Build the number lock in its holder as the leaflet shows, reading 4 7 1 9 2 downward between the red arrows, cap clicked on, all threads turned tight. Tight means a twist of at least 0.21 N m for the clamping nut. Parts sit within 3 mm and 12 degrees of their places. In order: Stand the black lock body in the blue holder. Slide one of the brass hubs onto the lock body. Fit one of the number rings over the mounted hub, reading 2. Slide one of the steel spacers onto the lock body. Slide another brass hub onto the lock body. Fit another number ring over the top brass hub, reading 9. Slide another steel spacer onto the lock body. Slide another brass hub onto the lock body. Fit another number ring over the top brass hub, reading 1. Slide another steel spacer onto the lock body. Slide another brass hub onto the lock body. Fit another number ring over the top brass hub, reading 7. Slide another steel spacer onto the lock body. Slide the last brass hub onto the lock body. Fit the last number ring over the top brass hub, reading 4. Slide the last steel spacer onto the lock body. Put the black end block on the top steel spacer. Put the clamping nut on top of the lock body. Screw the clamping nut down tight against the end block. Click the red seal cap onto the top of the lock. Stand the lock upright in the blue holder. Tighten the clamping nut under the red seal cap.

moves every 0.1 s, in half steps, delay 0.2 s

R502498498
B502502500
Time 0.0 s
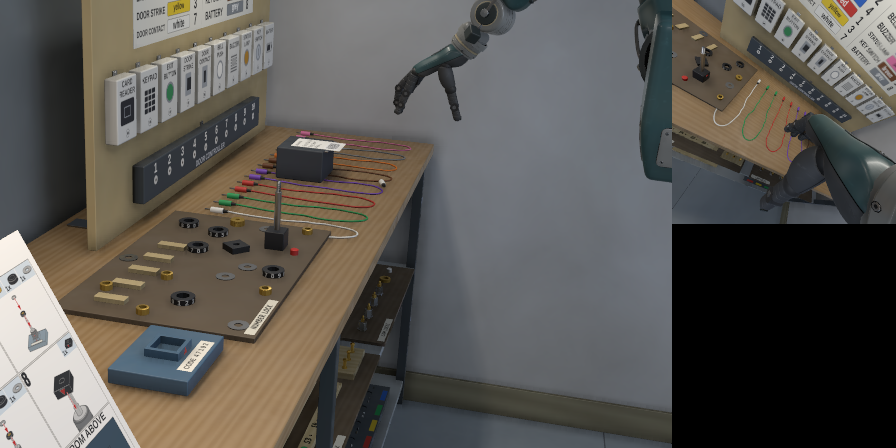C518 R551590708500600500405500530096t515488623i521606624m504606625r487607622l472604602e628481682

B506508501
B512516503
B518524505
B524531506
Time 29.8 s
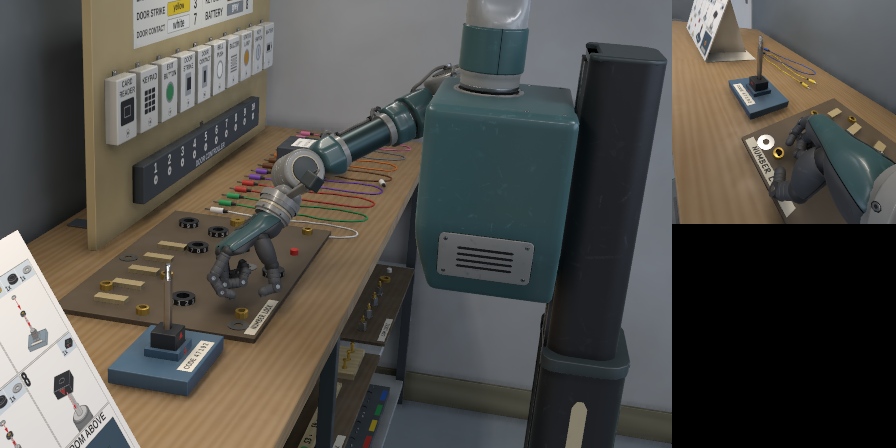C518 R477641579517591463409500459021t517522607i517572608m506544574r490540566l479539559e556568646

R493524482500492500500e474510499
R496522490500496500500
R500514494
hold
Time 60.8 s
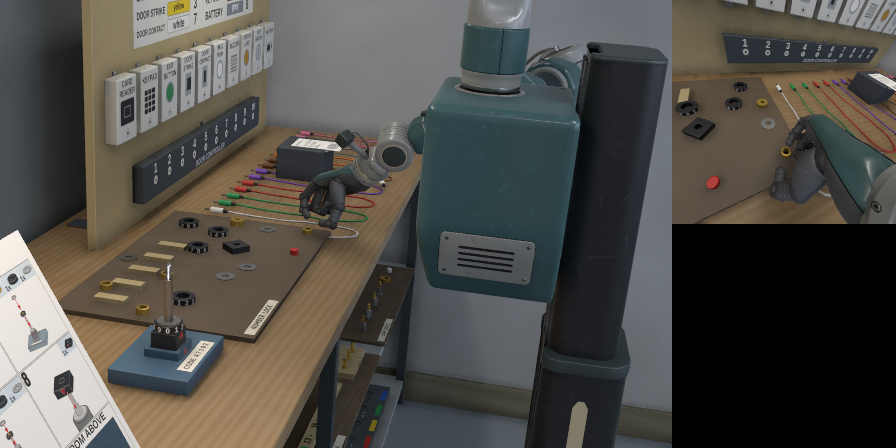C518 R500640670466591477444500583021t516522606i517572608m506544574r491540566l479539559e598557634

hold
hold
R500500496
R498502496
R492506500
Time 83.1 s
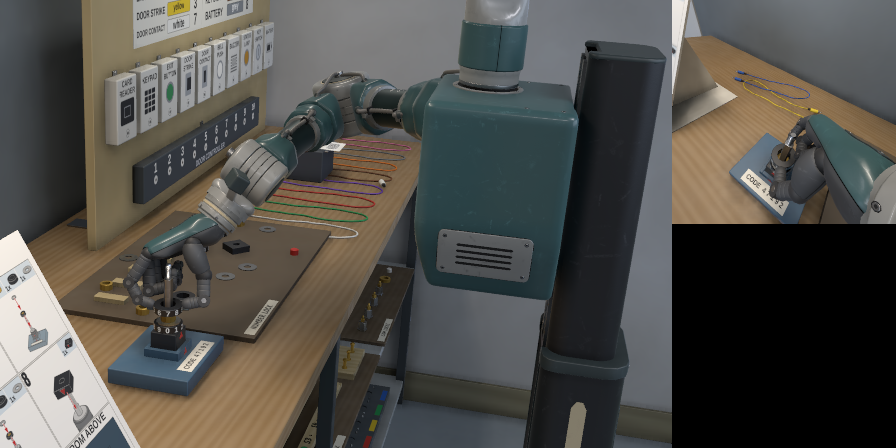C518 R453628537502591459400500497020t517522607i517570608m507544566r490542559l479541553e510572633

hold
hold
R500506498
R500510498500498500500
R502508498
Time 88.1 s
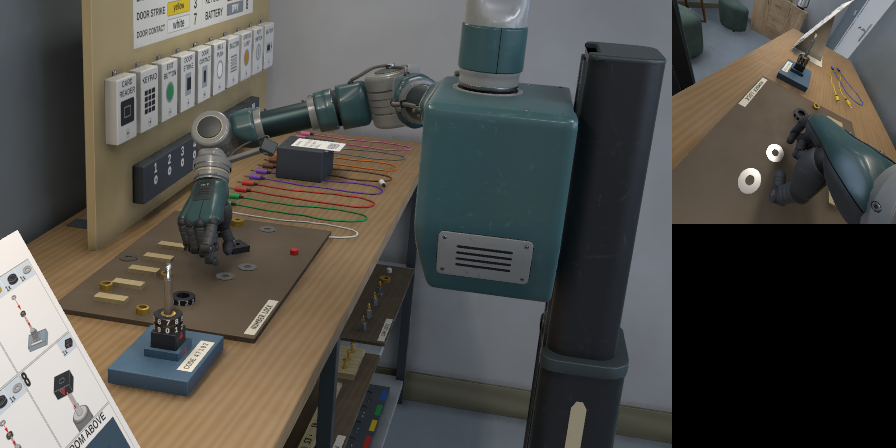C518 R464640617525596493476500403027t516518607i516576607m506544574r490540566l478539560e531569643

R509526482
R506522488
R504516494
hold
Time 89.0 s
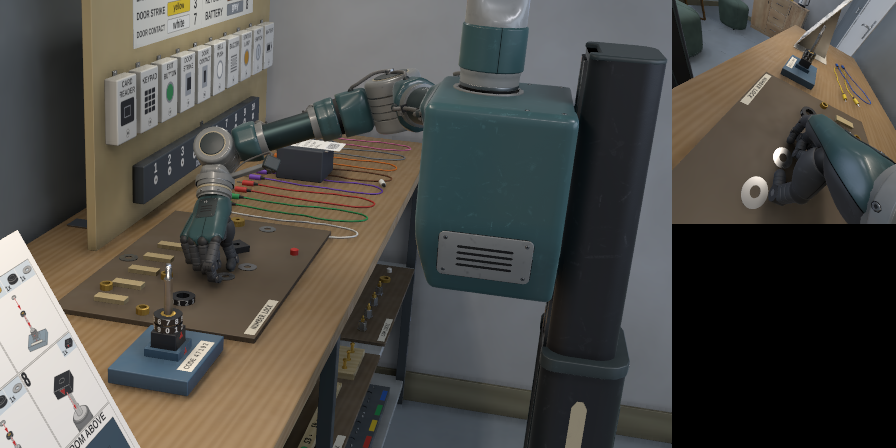C518 R466646614525597494476500403026t516519606i516575607m506544574r490540566l478539560e531572643

Ri500496500
Ri500496500
Rt499497500i500496500
Ri501496500
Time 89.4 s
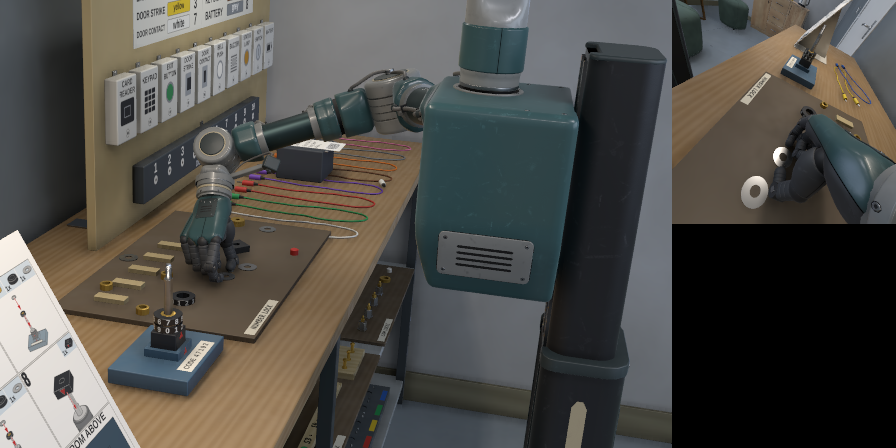C518 R466647614525597494476500403020t517522606i517569607m506544574r490540566l478539560e531572643

Ri500496501
Rt499498501i500496500
Rt499498501i500495500
Ri500495500
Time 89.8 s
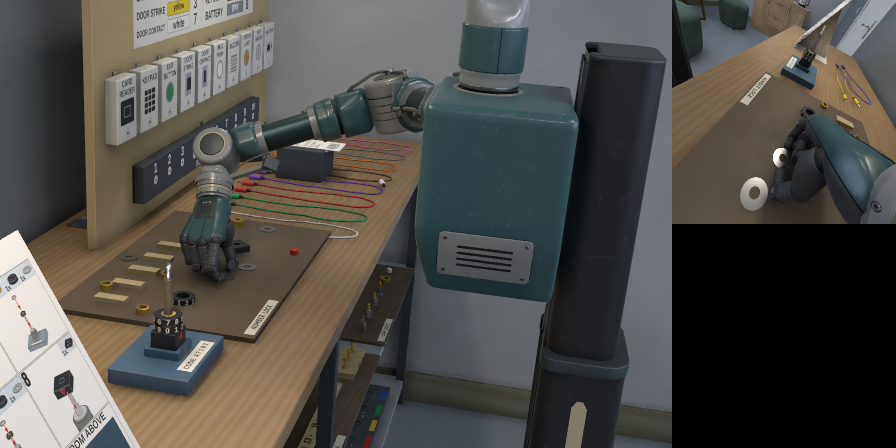C518 R466647613525597494476500403019t517520606i518565608m506544574r490540566l478539560e531572643

Ri500498500
Rt499501500i500499499m500500499
R502502500t500504500i501497498m500500497r500500497l501500497
R502490500i501496498
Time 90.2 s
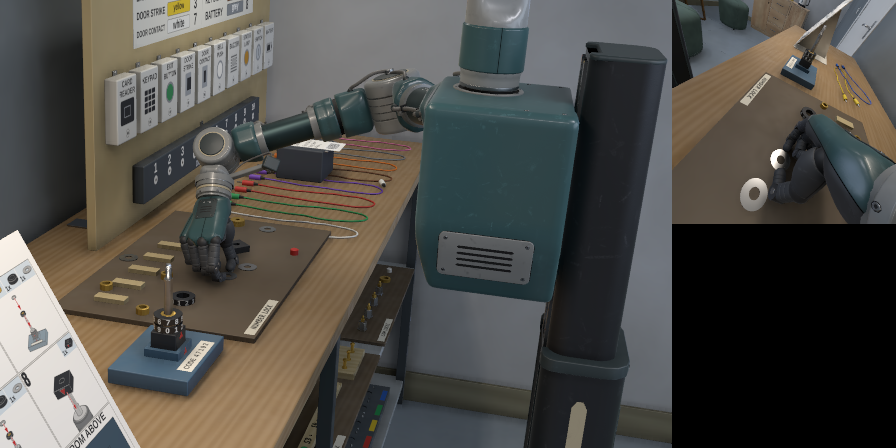C518 R466646613525597494476500403017t517520606i518560608m506543574r490540566l478539560e531572643

R502472496500502502500m500500497r500500497
R499448482500508502500m500500497r500500497l500500498
R497430464500514500500t499501498i500497498m500500497l500500498e516474507
R492424442498524500500m500500497r500501498l500501498e518472507
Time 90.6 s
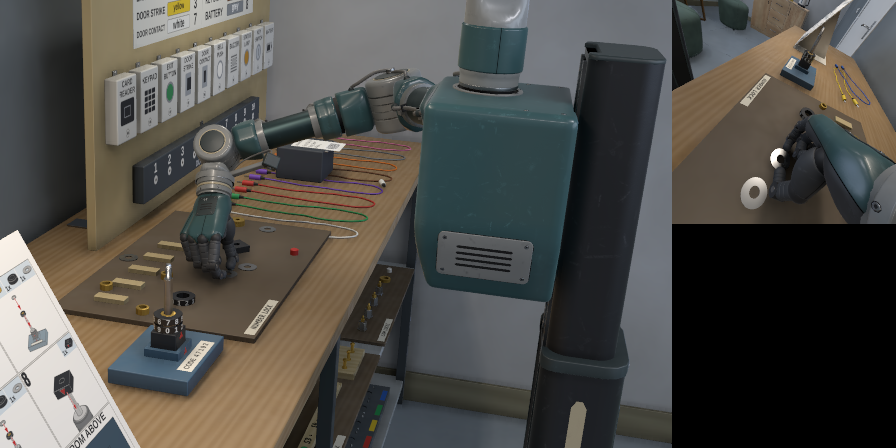C518 R466644613525597494476500403016t517521607i518561608m507544571r490540563l479539557e532571643

R488424424498534500500m500500499e522474507
R489428414498538498500t500501499
R489430412498540498500
R489436410498540500500
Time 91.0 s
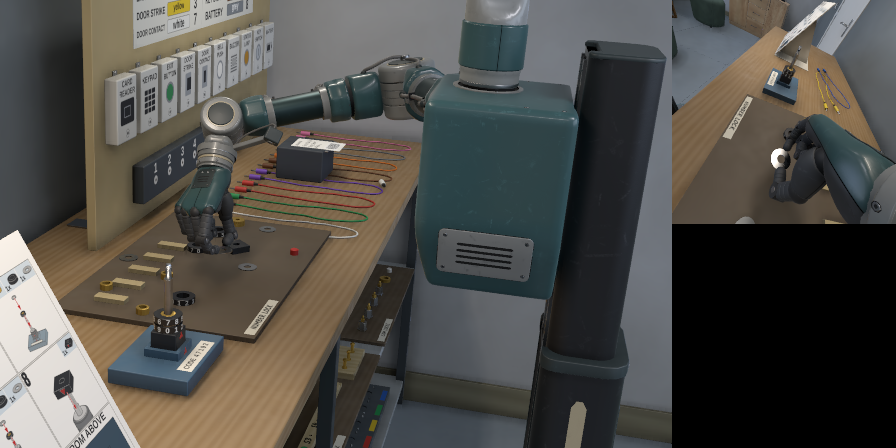C518 R463630603523597490460500408016t516521606i518562608m507544567r491541560l479540554e537565645

R489444406496538500500
R487452402496538500500
R485458397498538498500e470480495
R485466393498538498500e456478489
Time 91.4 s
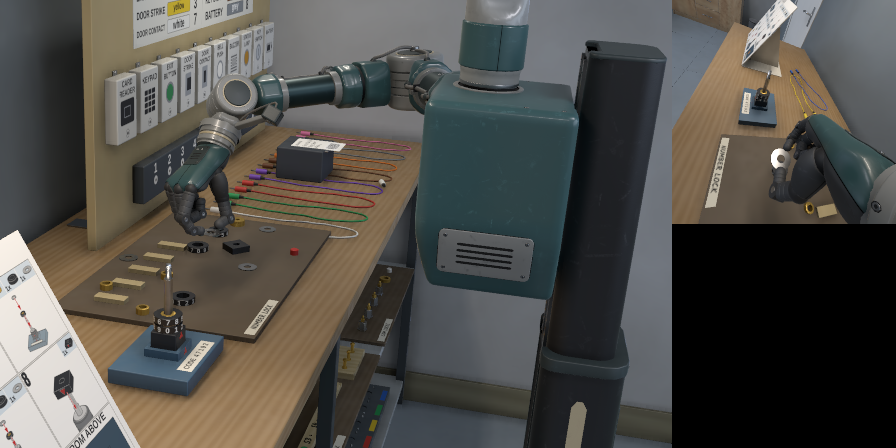C518 R460617584520597484436500423016t517521606i518562608m507544568r491541560l479540554e538562645

R487472394498538498500e444480484
R487478394498538498500t500502499i501496499e435480478
R487480396498538498500m500500499r499501499e425480472
R489492402500536498500t500503499i501495498l500500499
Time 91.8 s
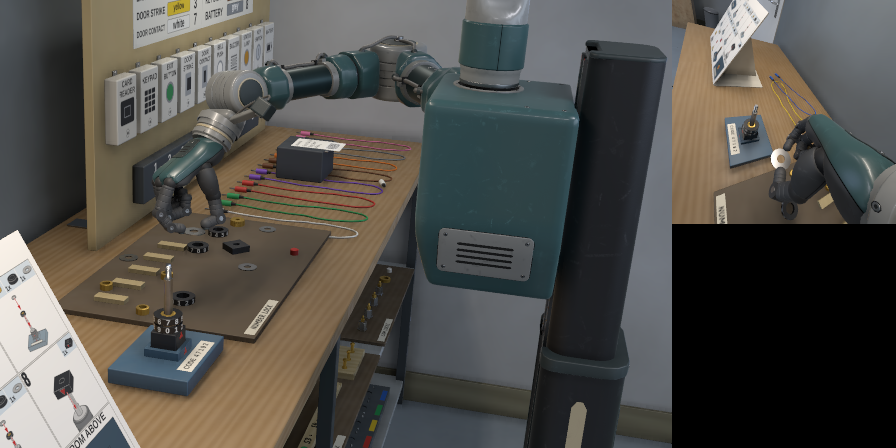C518 R456610563515597479418501443016t517521606i518562608m507544568r491541560l479540554e529558643

R491502412500532500500m500501498r500501498
R492510430500526500500m500501498r500501498l500501498
R494508452498518500500t500501499i501496498l500501499
R499504474500510500500m500500501r500500501l500500501
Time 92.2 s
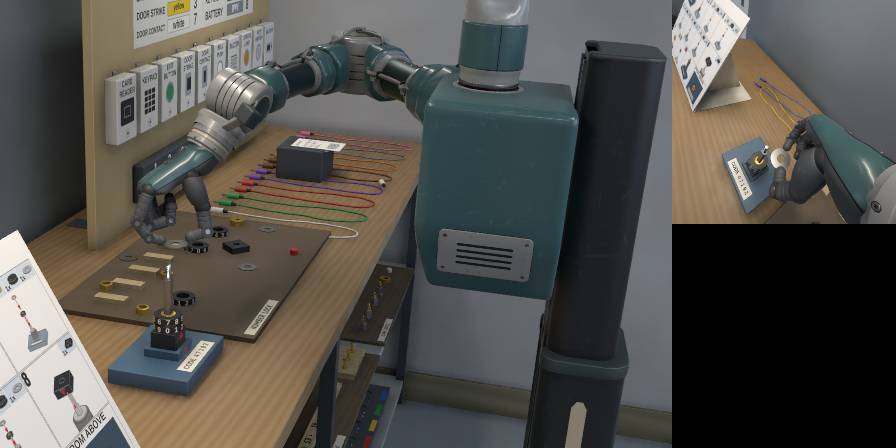C518 R453608543509597476406500466016t517522607i518562609m507544567r490542559l478540554e512555635

R502502490500504500500i500497499
Ri500496499m500499502r500499502
hold
hold
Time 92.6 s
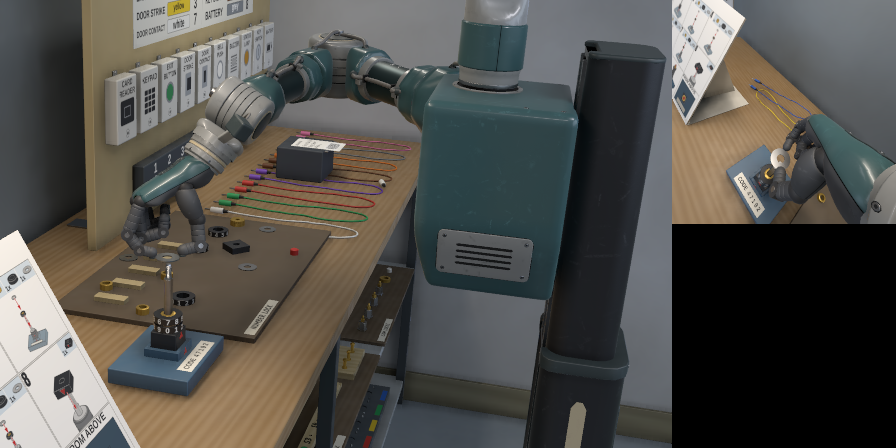C518 R451609536506597475403500475016t517522607i518562609m507544566r490542559l478541554e505556631

hold
R502510502
R504518504
R504526504
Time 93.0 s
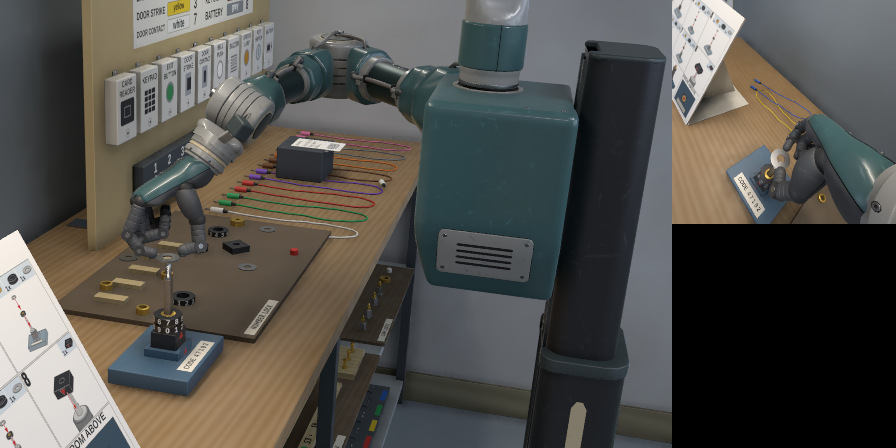C518 R451609537506597475403500475016t517522607i518562609m507544567r490541560l478541554e505556631

R502526500
R500530498
R500530498e500510500
R502538498
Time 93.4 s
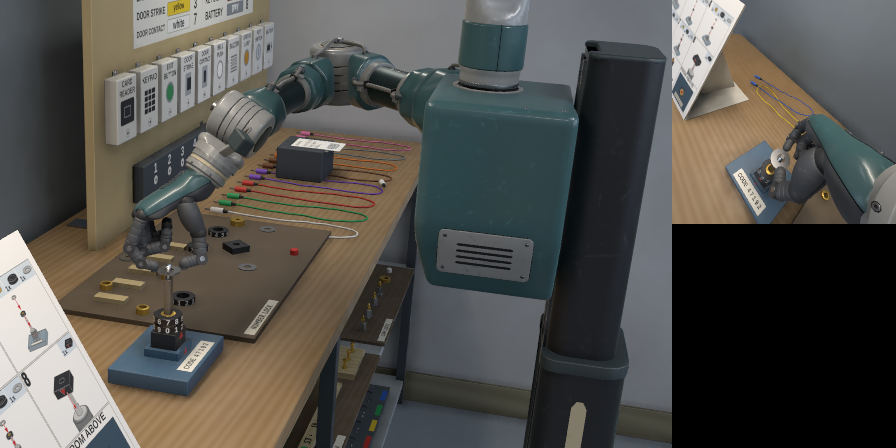C518 R452614538506597475403500475016t517522607i518562609m507544567r490541560l478541554e506559632

R502544496
R502548496
R502542498
R502530498
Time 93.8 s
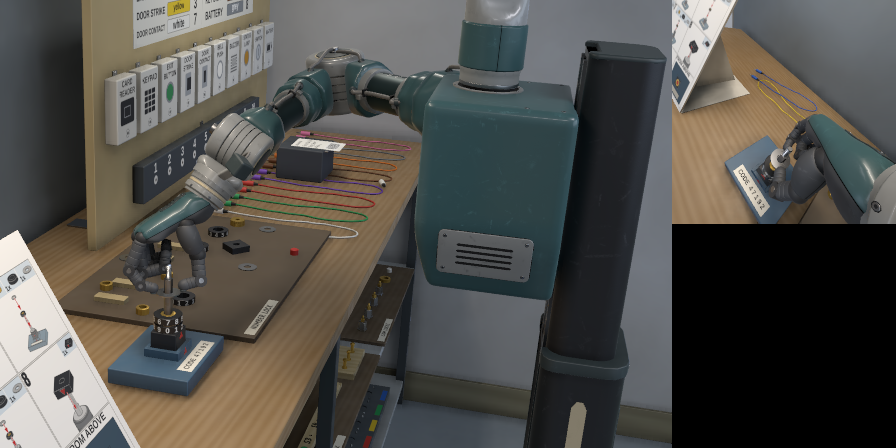C518 R452623537506597475403500475016t517522607i518562609m507544567r490541560l478541554e506563632

R502520498
hold
hold
hold
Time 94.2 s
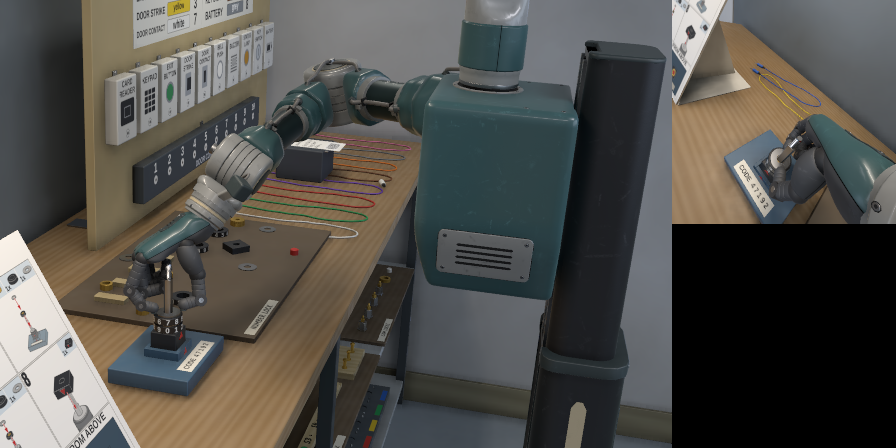C518 R452629537506597475403500474016t517522607i518562609m507544567r490541560l478541554e505567631

Rt500500499i501498499
Rt499500500i500499500
Rt500499500i500501500
Rt500498500i499502500
Rt500497500i500503500
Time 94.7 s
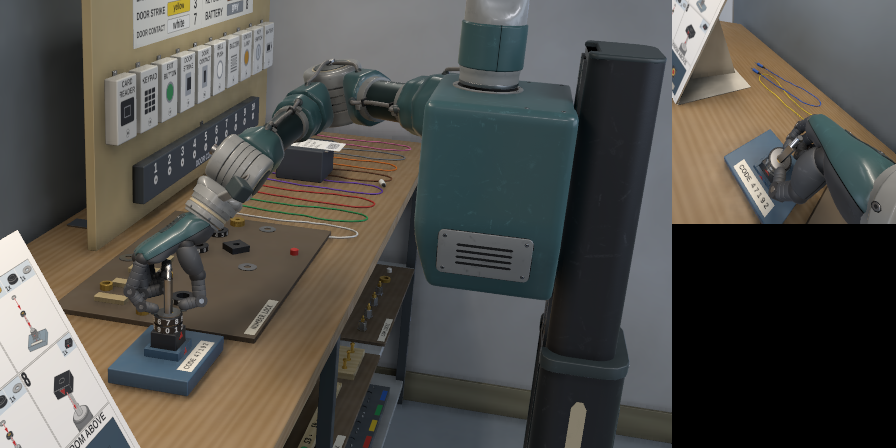C518 R452629537506597475403500475016t517521607i518561609m507544567r490541560l478541554e506567631

Rt500497500i500504500
Rt499497500i499508499m500500503r500500502l500500502
Rt499500500i499508499m500500505r500499503
Rt500502500m500500505r500498503
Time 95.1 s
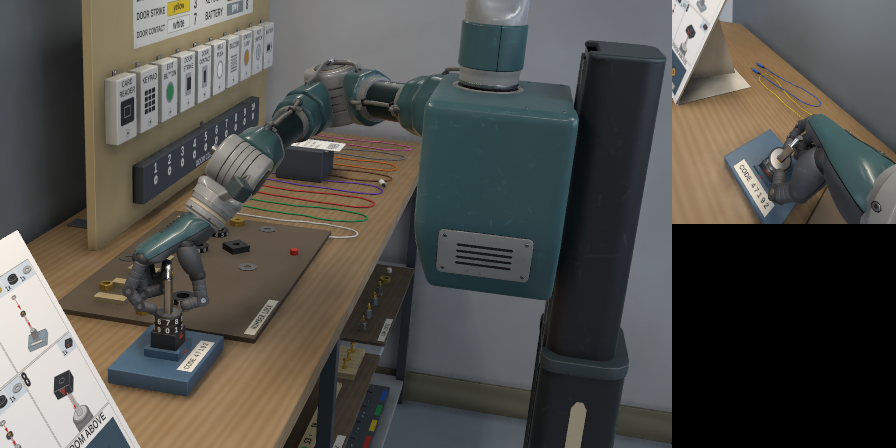C518 R452629537506597475403500475021t517518607i518564609m507544567r490541560l478541554e506567631

Rt501504500r500499503l500500502
R500498498t501504500m500500502
R500496498r500500502
R500482498500502500500r500500502l501499502
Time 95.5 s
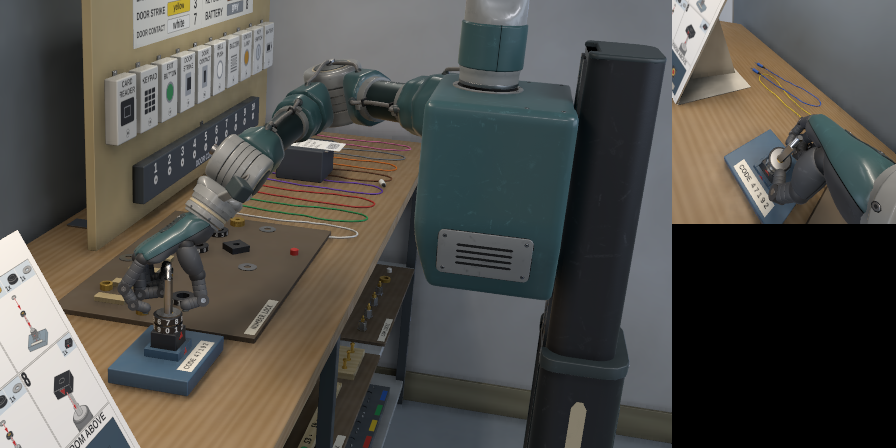C518 R452629537506597475403500475023t516519607i517572608m507543573r490540564l478541556e506567631

R502462498500508498500
R504442498502518500500e496470500
R504432498502528500500e490462496
R502430500500534500500
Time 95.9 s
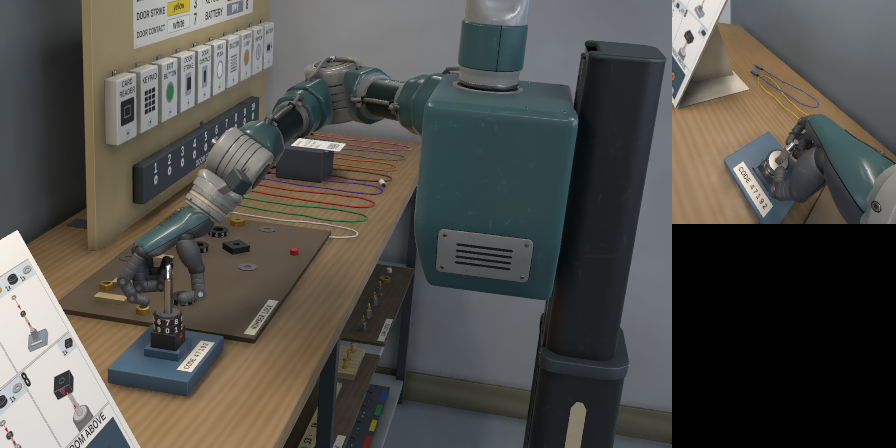C518 R452625538506596474403500477021t517522607i517572608m507543574r490540566l479540559e506566631

R500440510500538498500
R499458526500538498500
R499480542500536498500
R496498558500536500500
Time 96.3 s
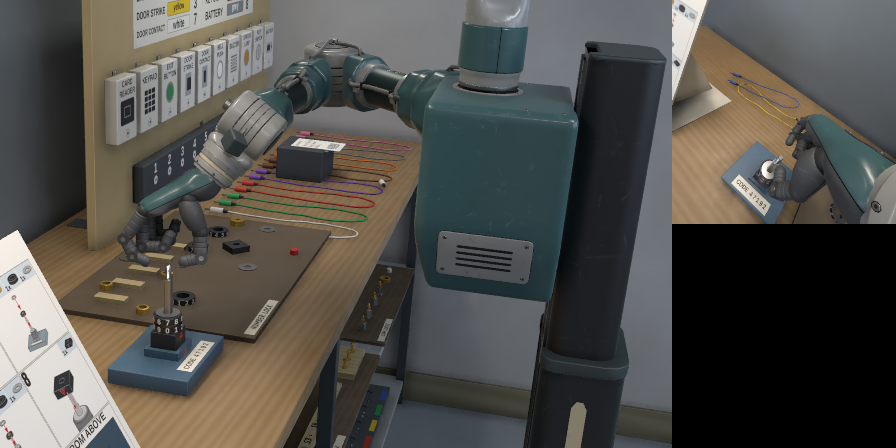C518 R451611539500596474400500500021t517522607i517572608m507543574r490540566l479539559e504559630

R494510568500538500500
R494518572500538500500
R492520572500538500500e535508523
R494522572500538500500e533504519
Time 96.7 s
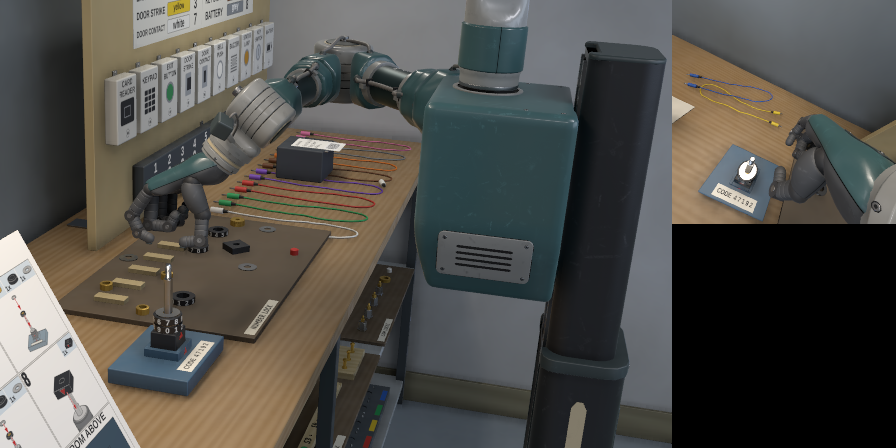C518 R450609550493596474404500527021t517522607i517572608m507543574r490540566l479539559e508559634

R494522572500538500500
R494526572500538500500
R494528568500538500500
R494532566500538500500
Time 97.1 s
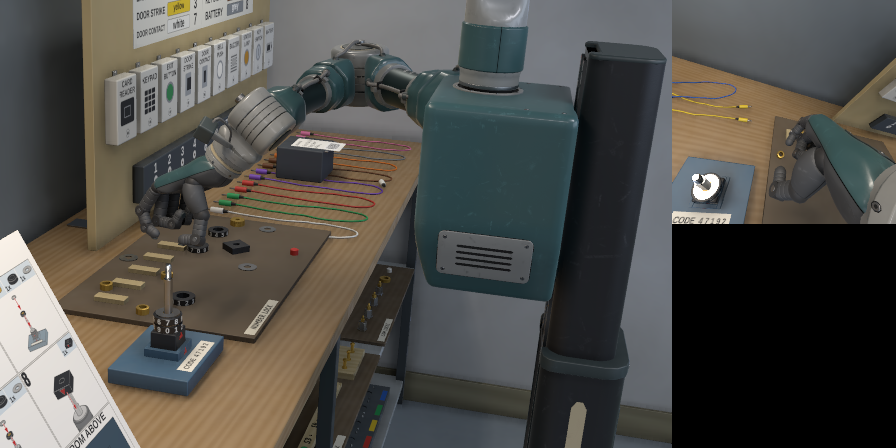C518 R448614568485596477416500555021t517522607i517572608m507543574r490540566l479539559e517561638

R494534566500538500500
R494536564500538500500
R494538562500538500500e510512502
R494544560500538500500e506508502
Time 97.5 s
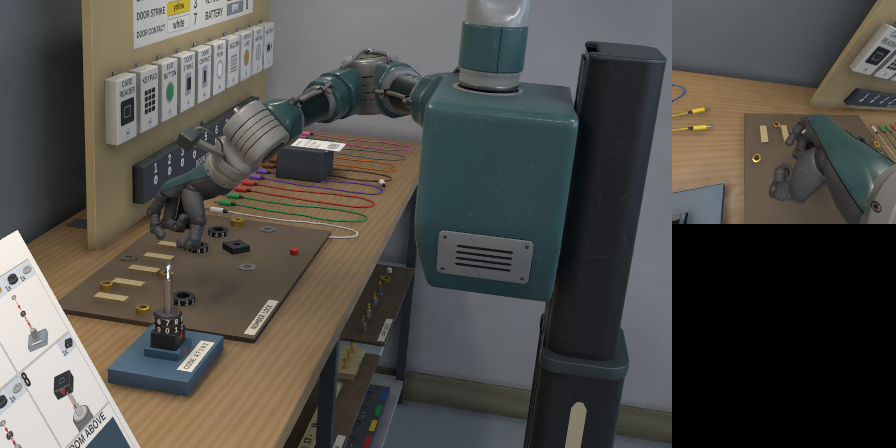C518 R447620581480596480432501573021t517522607i517572608m507543574r490540566l479539559e520564640

R494546558500538502500
R496550556500538500500
R494548556500538500500
R494544550500534500500
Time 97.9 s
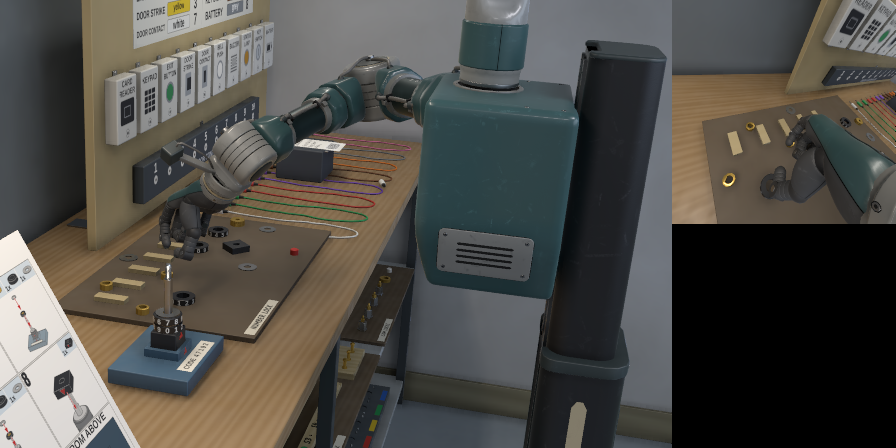C518 R445630594475596486454501589021t517522607i517572608m507543574r490540566l479539559e522567640

R497534538500528500500
R499520524502518500500
R500508510
hold
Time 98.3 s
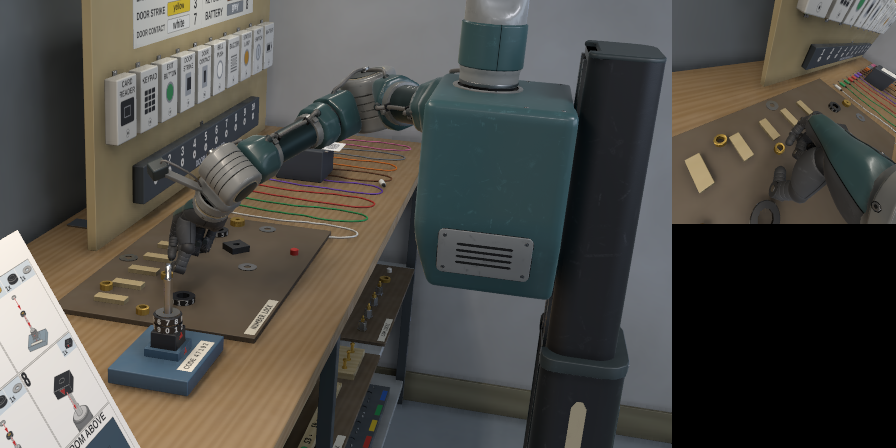C518 R444639605472596492477501597021t517522607i517572608m507543574r490540566l479539559e521571639

hold
R502498496
hold
R500500498
R494506504500490502500
R488512510500482502500
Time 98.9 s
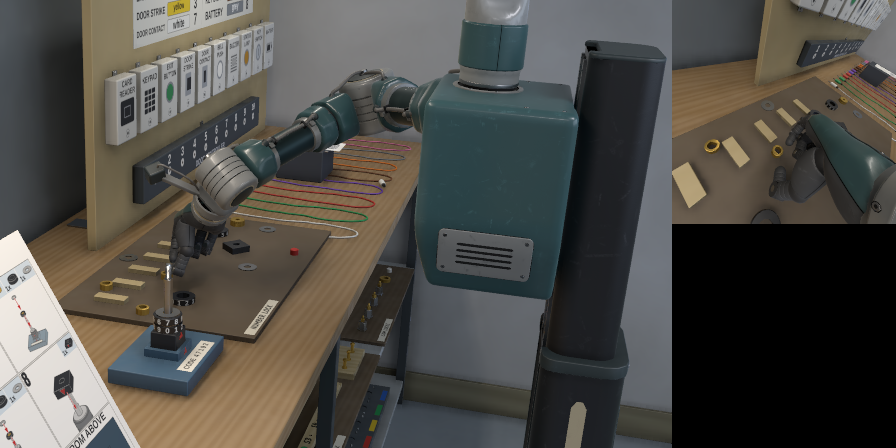C518 R444640607472596494480500598021t517522607i517572608m507543574r490540566l479539559e521572639

R488520512500480500500
R490524510500484500500
R494522504500490500500
R498516500
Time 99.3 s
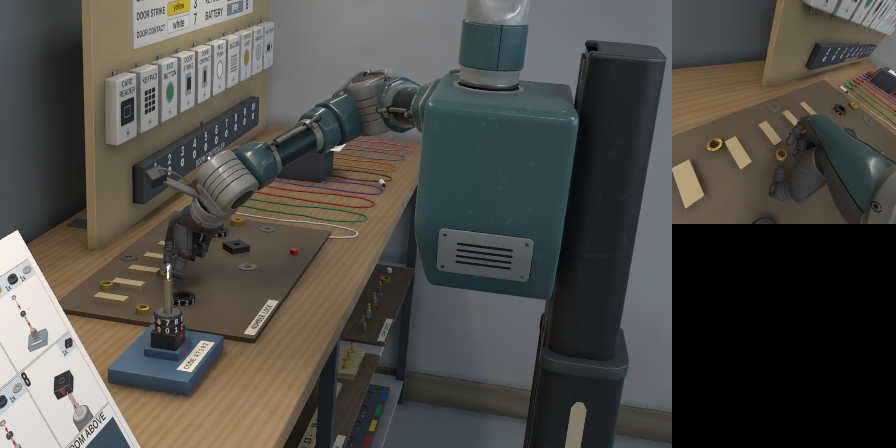C518 R442643608472596491470500596021t517522607i517572608m507543574r490540566l479539559e523572640

hold
R502502498500500502500
hold
hold
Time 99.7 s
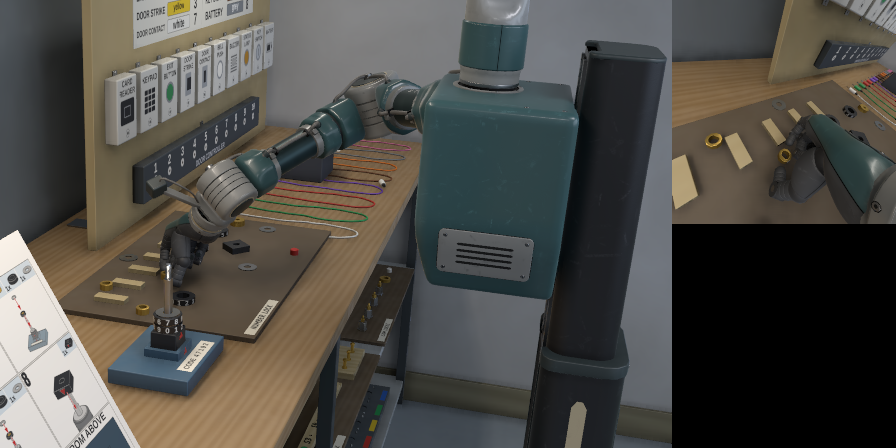C518 R441646609473596490466500594020t517522607i517572607m507543574r490540566l479539559e523573640

Rt500502500i500497500
Rt500504500i500495500
hold
Rt500503500i500495500
Ri501495500
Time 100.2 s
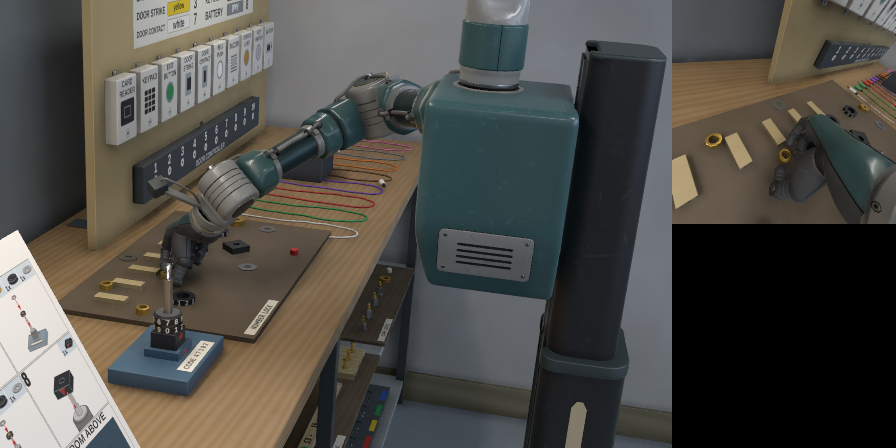C518 R441646609472596490466500594018t517524606i517569607m507543574r490540566l479539559e524573640

Rt500502500i501495500
Rt500503500i500495500
Rt500504500i500495500
Rt500504500i500496500
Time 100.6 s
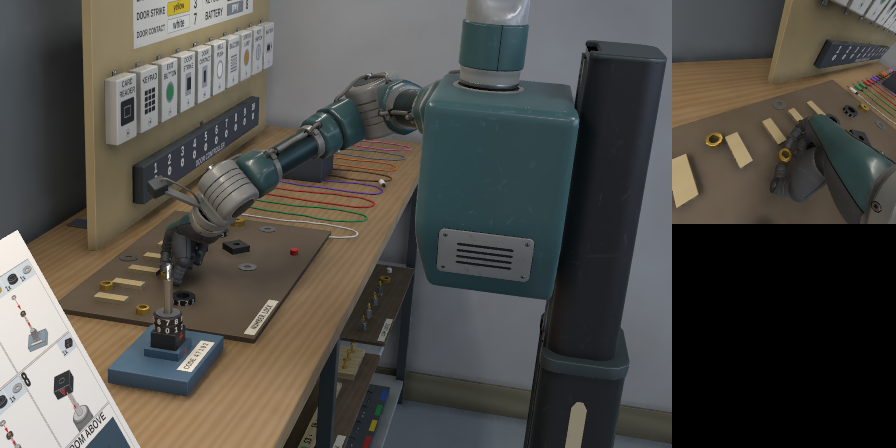C518 R441646609472596490466500594012t517526606i518563607m507543574r490540566l479539559e524573640

Rt500500499i500499500
Rt500502498i501498498m500500499r500501498l500500499
Rt500505498i501495497m500500497r500500497l500500497
R500498496r500500497
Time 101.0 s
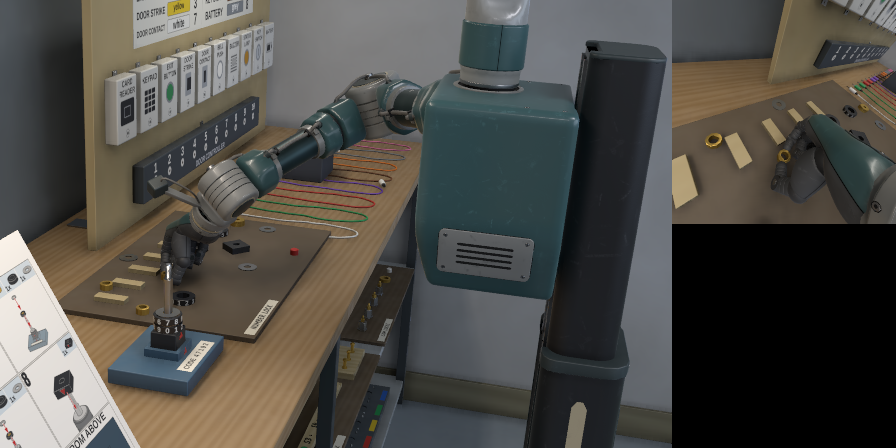C518 R441646609472596490466500594009t518528606i518560608m507543574r490540566l479539559e524573640

R500486496t500503499m500500497r500500497l501501498e500490502
R500472496500498500500i501496498m500500497r500500497l501501498e502480504
R502450488500492500500t499500499i500497499m500500497r500500497l501501498e510480506
R507438476500484500500t499499499m500500497r500500497l500500498e516476509
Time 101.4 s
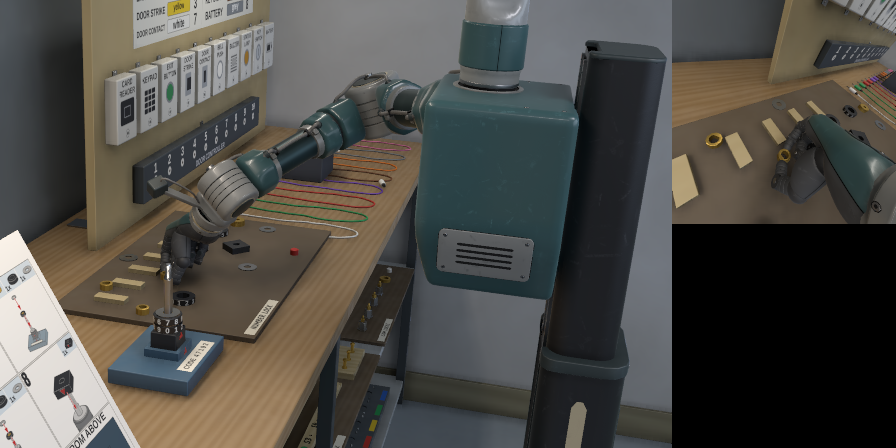C518 R441646609473596490466500594007t518530606i518561608m507543571r490540563l479540556e523573640

R509438462500474500500r500501498
R508444452502466500500
R510450446502464500500t500502500i501497499r499502500
R510452444500462502500
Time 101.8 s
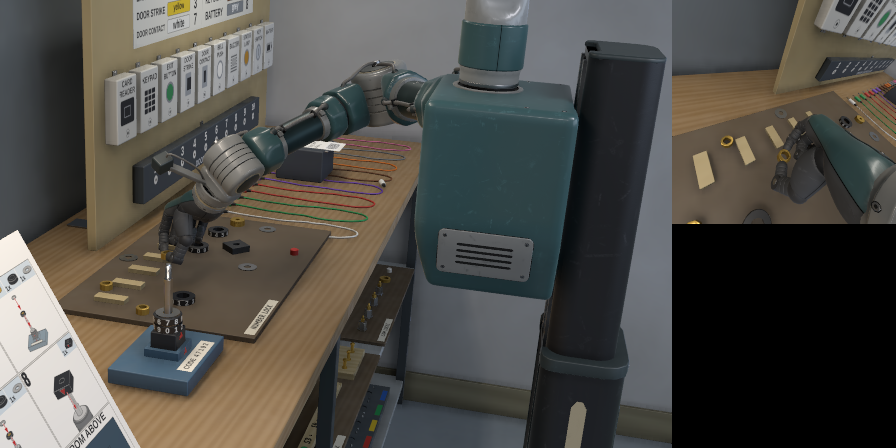C518 R442635605474596487456501590008t518529606i518561608m507544567r490540559l479541554e526568642

R510452444500462502500
R510454444500462500500
R510456442500462500500
R510460440500462500500
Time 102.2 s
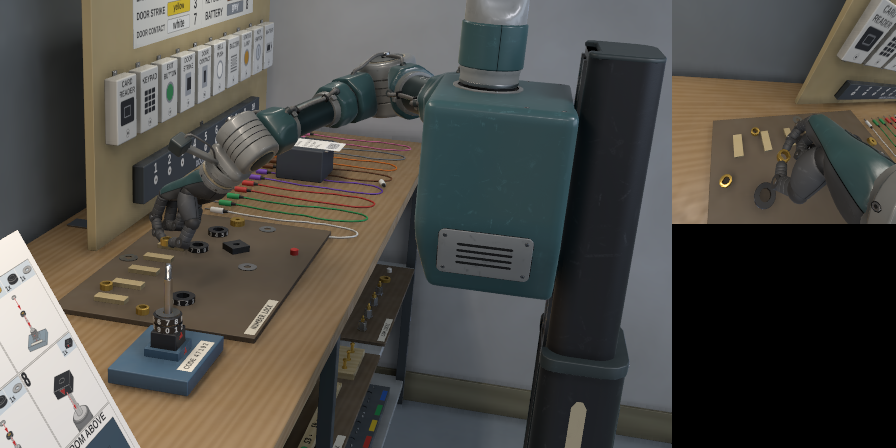C518 R443623592479596480431500573007t518530607i519561608m507543567r490542559l479540554e528564643

R510464436500462502500e498482502
R512468434500462502500
R512470434500462500500
R512472432500462500500
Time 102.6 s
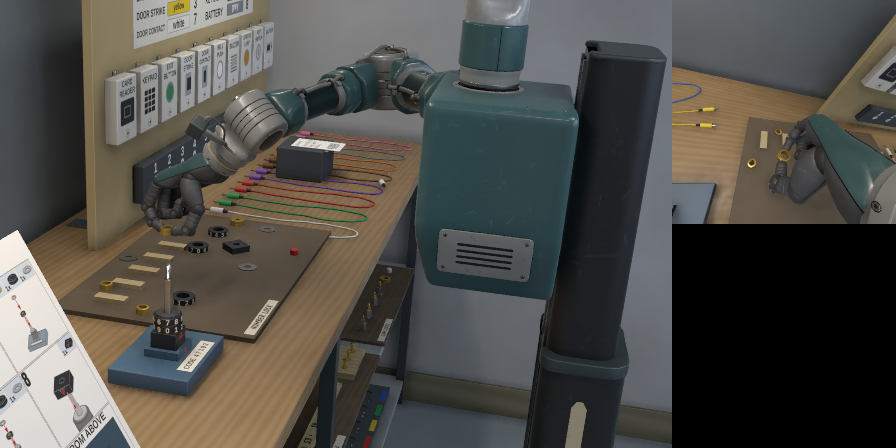C518 R445617581484596476416500554007t518530607i519561608m507543567r490542559l479540554e528561643

R512476430500462500500
R512480430500462500500
R512482428500462500500
R512484428498462502500e474490489
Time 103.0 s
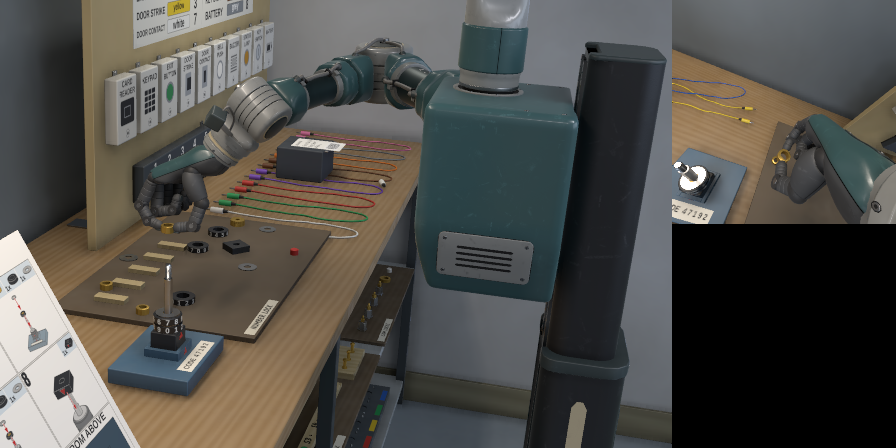C518 R447611568491596473405500530007t518530607i519561608m507543567r490542559l479540554e524559641

R512486428498462502500e470486485
R514492430500462500500
R512500430500462500500
R512504430500464500500
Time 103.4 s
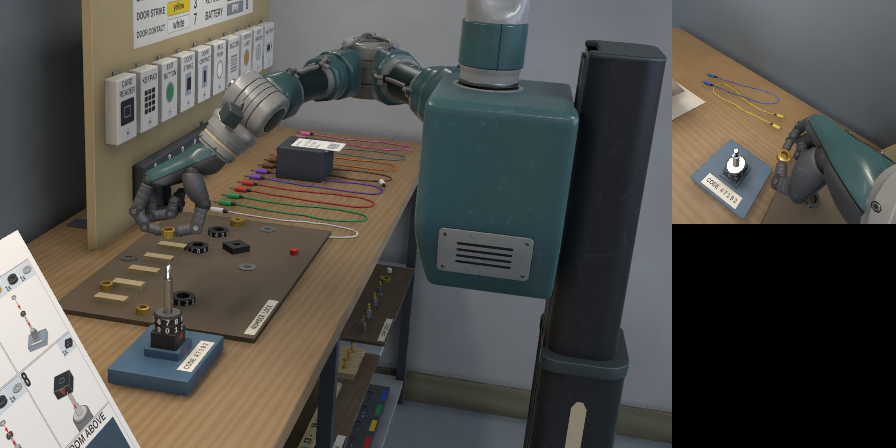C518 R450608553499596471400500502007t518530607i519561608m507543567r490542559l479540554e517557638

R510508440500470500500
R509508454500478500500
R507506476500488500500
hold
